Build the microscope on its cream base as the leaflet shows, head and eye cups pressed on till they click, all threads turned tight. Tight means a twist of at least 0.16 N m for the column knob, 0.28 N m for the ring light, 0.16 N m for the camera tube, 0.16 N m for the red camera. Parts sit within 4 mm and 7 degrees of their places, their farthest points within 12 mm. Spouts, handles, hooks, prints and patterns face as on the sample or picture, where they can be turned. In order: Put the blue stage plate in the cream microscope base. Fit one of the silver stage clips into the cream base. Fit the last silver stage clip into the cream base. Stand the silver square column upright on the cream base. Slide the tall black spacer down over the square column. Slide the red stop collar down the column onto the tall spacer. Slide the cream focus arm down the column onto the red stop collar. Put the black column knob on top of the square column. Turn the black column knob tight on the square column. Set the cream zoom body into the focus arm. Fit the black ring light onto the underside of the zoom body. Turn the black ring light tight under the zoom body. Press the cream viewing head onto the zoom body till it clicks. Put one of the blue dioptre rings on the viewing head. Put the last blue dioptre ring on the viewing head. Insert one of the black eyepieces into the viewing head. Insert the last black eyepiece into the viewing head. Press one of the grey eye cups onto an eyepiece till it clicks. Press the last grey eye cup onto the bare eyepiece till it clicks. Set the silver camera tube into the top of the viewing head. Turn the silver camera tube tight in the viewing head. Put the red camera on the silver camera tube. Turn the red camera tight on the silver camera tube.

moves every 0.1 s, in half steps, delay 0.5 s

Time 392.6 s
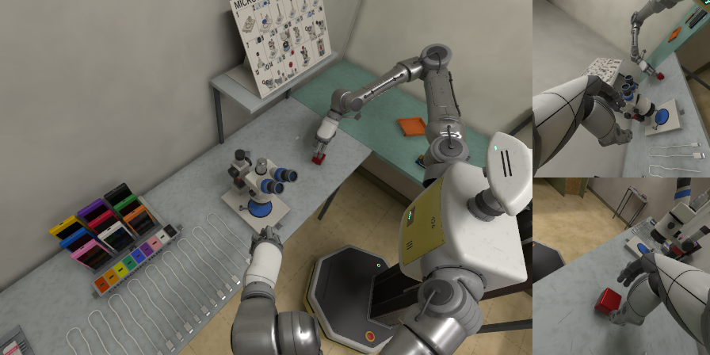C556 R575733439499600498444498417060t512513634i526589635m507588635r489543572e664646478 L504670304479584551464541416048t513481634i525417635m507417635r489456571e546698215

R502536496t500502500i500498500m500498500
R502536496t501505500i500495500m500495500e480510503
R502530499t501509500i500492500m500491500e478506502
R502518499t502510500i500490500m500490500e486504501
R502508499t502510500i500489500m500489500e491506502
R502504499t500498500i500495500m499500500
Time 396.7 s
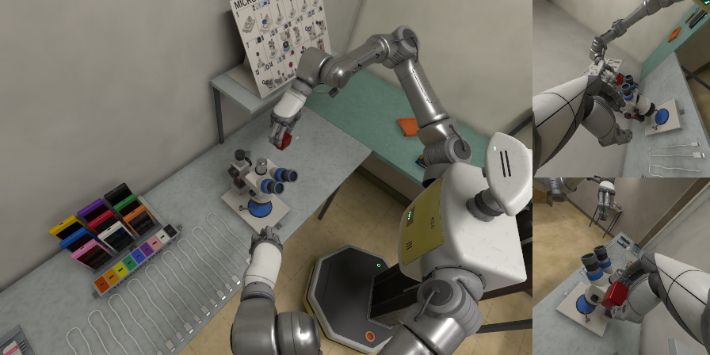C556 R519663393493600494435490425041t514521634i526578635m507578635r489546560e614623460 L504670304479584550464541416048t513481634i525417635m507417635r489456571e546698215

R495510494t500520496
R501506502t500520496
Rt500520496
R504498499t500520496
Rt500520496
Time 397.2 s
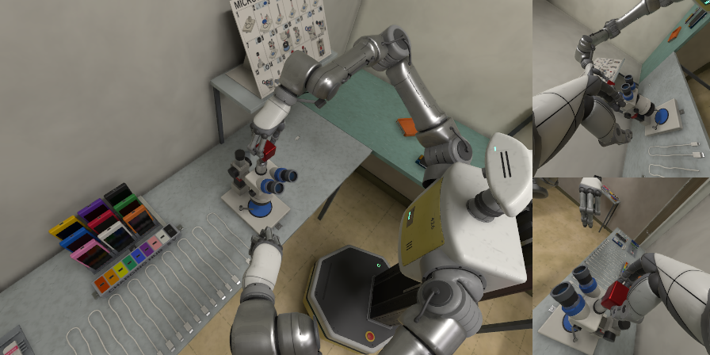C556 R506658375494600500430496428041t514521634i526578635m507578635r489546560e598616444 L504670303479584551464541416048t513481634i525417635m507417635r489456571e546698215

Rt500520495
Rt500520495
R505498504t500520496
R506498505t500520496
Rt500520496
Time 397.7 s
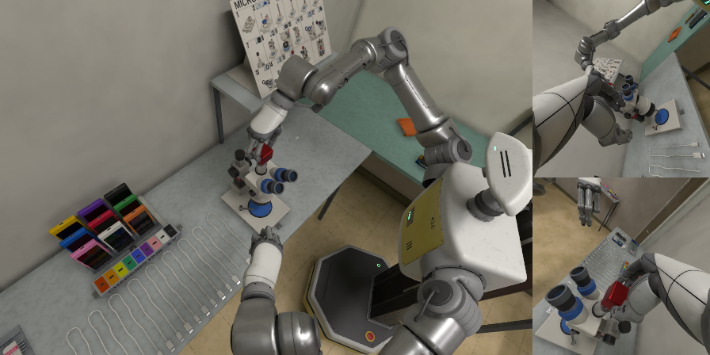C556 R505659374494600500430496428041t514521634i526578635m507578635r489546560e597616443 L504670303479584551464541416048t513481634i525417635m507417635r489456571e546698215

Rt500520496
Rt500520496
Rt500520496
Rt500520495
Rt500520495
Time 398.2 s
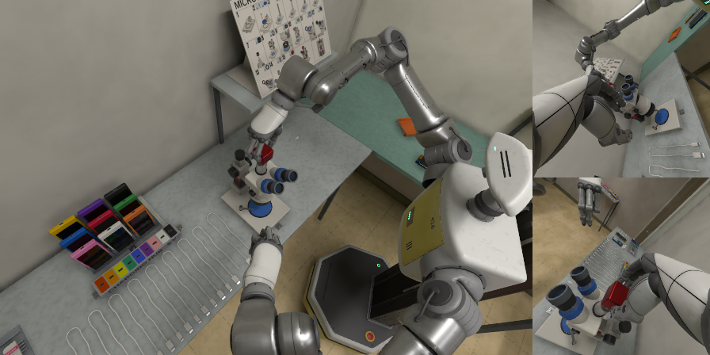C556 R505660375494600500430496428041t514521634i526578635m507578635r489546560e597617444 L504670303479584551464541416048t513481634i525417635m507417635r489456571e546698215

Rt500520496
Rt500520496
Rt499520496
Rt499520496
Rt499520496
R504498502500502500500t499520495
R504500502502502499500t499520495
R504504502t499520495
R504506502503502498500t499520496
R502508503t499520496
R503506500t499520496
R504506502t499520496e498500497
R504506502t499520496
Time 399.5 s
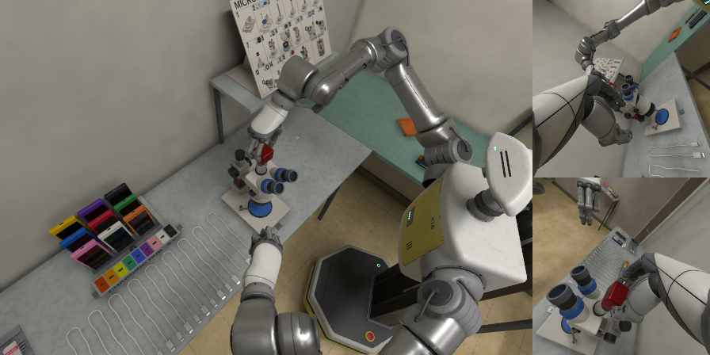C556 R505660375495600501430497429041t514521634i526578635m507578635r489546560e597616443 L504670303479584551464541416048t513481634i525417635m507417635r489456571e546698215

R504504502t499520496
Rt499520495
R504500502t499521495
Rt499521495
Rt499520495
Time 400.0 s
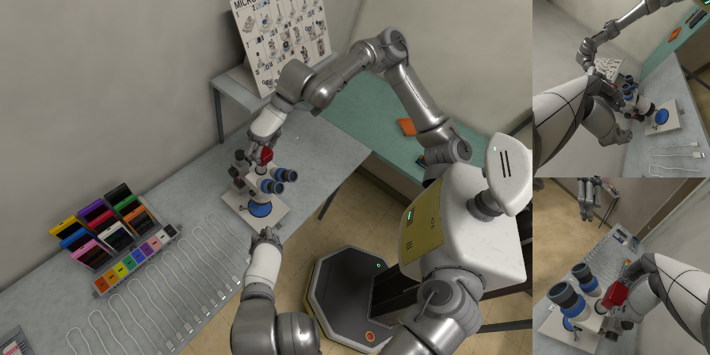C556 R505662375496600502429499430041t514521634i526578635m507578635r489546560e597616443 L504670303479584551464541416048t513481634i525417635m507417635r489456571e546698215

Rt499520495
Rt499520495
Rt499520495
Rt499520495
R503498500501514502500t499522495m500489497
R503498500500542503500t499522495i499490498
R504498502498568504500t499522495
R504498502498586504500t499522495
R503498500498596504500t499522495e506438437
R503498500498600504500t499522495
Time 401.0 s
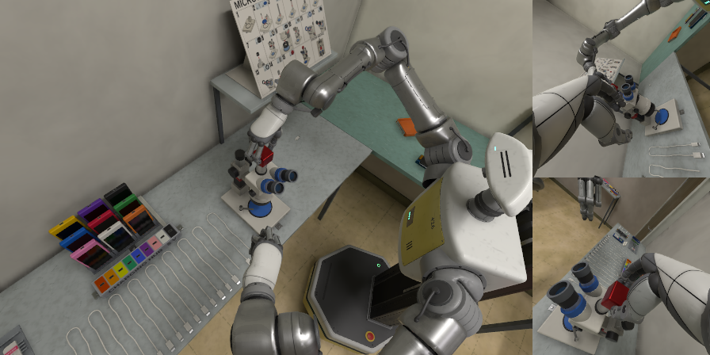C556 R506663375496600502428498431041t514521634i526578635m507578635r489546560e597616443 L504670303479584551464541416048t513481634i525417635m507417635r489456571e546698215

R501498502500602503500t499522495
R501498502500602503500t499522495e468462398
R503498500500602503500t499522495
R503498500500602503500t499522495e460484384
R503498500500594503500t499511498i499495499m500495498
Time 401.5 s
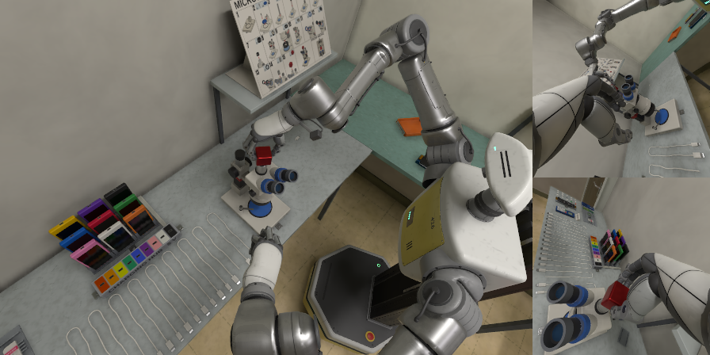C556 R505663375495600504400495495041t514521634i526578635m507578635r489546560e602603435 L504670303479584551464541416048t513481634i525417635m507417635r489456571e546698215

R504498502501580502500t500501500i500500501m500499500
R504498502500554500500t500499500i500501500m500501500
R506496501500524500500
R506498501502500499500t500500499i500501500m500501500
R506498501502484499500t500499500i500502500m500501500
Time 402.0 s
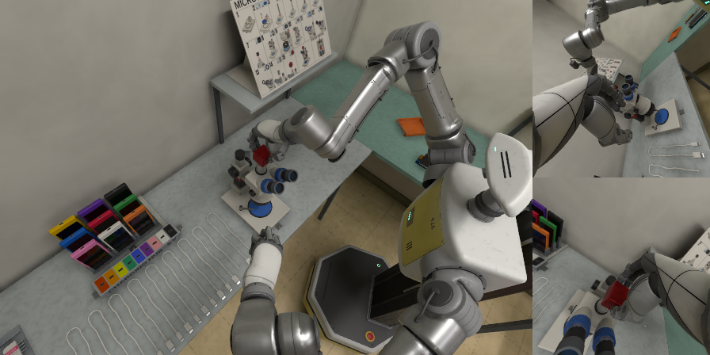C556 R505663376496600505431494572041t514521634i526578635m507578635r489546560e595594409 L504670303479584551464541416048t513481634i525417635m507417635r489456571e546698215

R503500500502466499500t499496500i500505500m500505500r500500501e510496525
R503500500500448497500t499493501i500508500m500509500r500498505
R504498502500432497500t498491500i500511500m499511500r500497507
R504498502500414497500t499492500i500510500m499509500r500497507e530508591
R504498502500404497500r500499506
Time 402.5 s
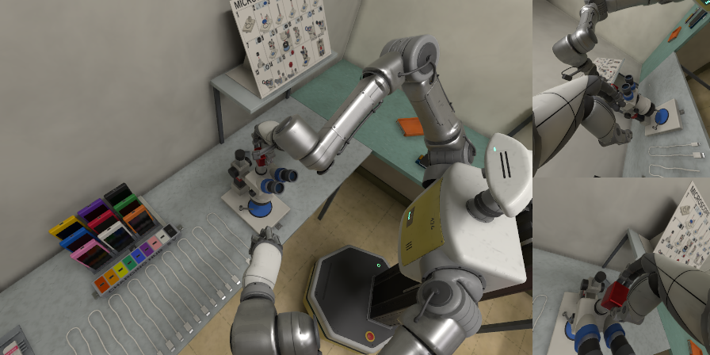C556 R505663376498600506463493593045t513519633i526580635m508580636r489546560e590595397 L504670303479584551464541416048t513481634i525417635m507417635r489456571e545698215

R506498501500402497500
R506500501499400498500r500501503e523542598
R504500502499400498500
R504498502500400497500
R504496502499400496500
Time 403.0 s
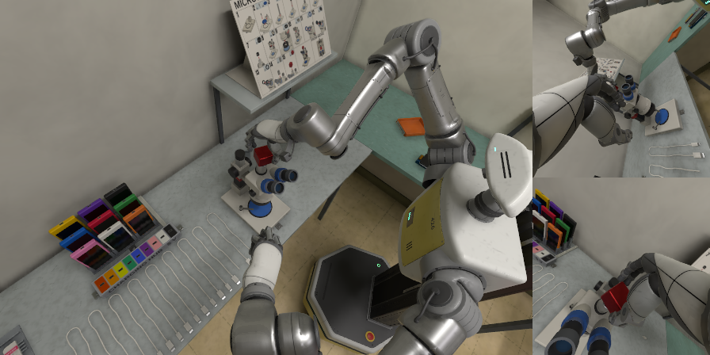C556 R505663375497600506422494562066t512510634i526592635m507592636r489543567e596594412 L504670303479584551464541417048t513481634i525417635m507417635r489456571e546698215

R502496503499400496500
R502498503500400497500
R502498503499402496500e439582507
R504498502499402496500
R503498500501400494500
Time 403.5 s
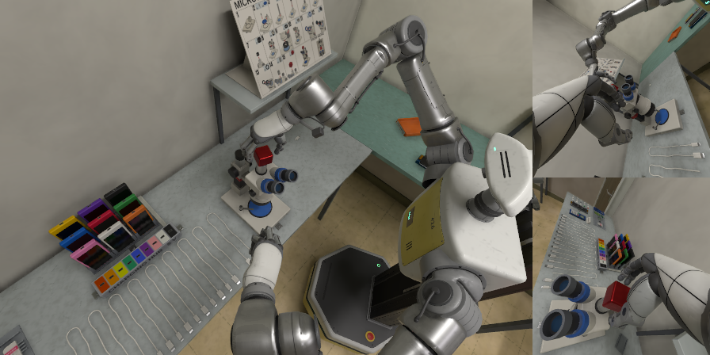C556 R506663375495600505406497466071t512507634i526594635m507594636r489544571e602605436 L504670303479584551464541416048t513481634i525417635m507417635r489456571e546698215

R504498502501398494500e415554427
R504498499501406494500t501504500i500496500m500496500
R504498499502420496500t501508500i500493500m500493500
R506500501502444496500t502510500i500490500m500490500
Rt502511500i500489500m500489500
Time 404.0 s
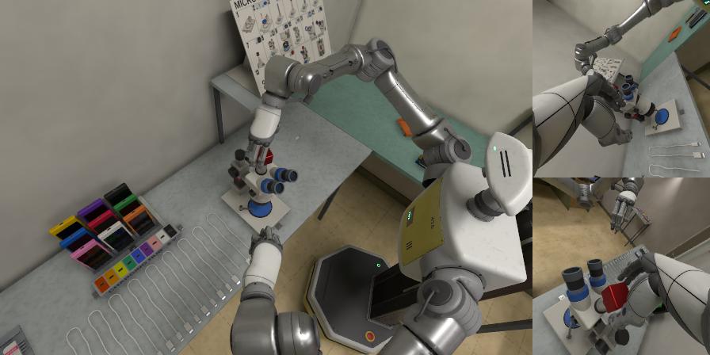C556 R506663376495600502470500405071t512507634i526594635m507594636r489544571e590624442 L504670303479584551464541416048t513481634i525417635m507417635r489456571e546698215

R507498502500494497500t502511501i500489500m500489500
Rt501509501i500489500m500489500
R506498501500500500500t500498500i499499500m500499499
Rt500506498i499497499m500496498r500500499
Rt501516496i499494498m500493497r500500497
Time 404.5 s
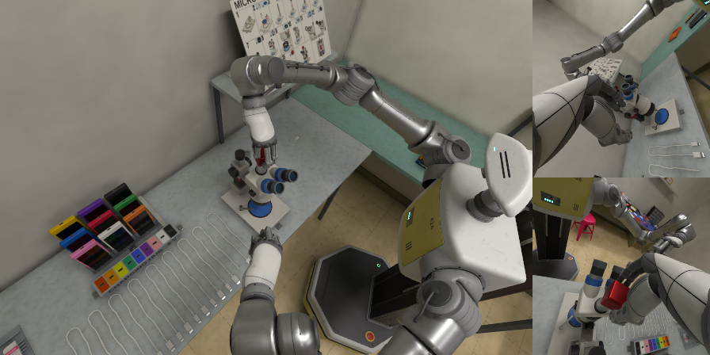C556 R505663375498600501538501407054t513516634i526586635m507585636r489544571e574633424 L504670303479584551464541416048t513481634i525417635m507417635r489456571e546698215

R502498503500514500500t502522495i499491498m500490497e508494507
R504498502498542501500t501520496i499491498r500500497
R506498501498570504500t501521496i499489498m499488497r500500497
R504496502498588504500t501521496r500500497e563474578
R504498502496600505500t501521495r500500497
